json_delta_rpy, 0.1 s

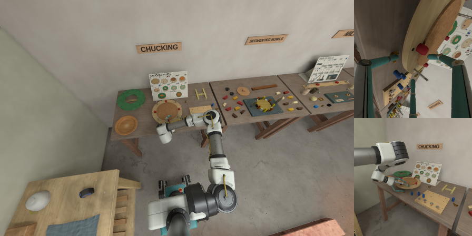R 659 -97 50, 77 -37 -52, 47 -23 85, 94, tips 0 -54 199, 46 27 199, -46 27 199. Base. Head -10 58. Camera 90 -17 1006, 52 -9 -85, -17 -98 0

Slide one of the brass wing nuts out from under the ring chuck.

{}
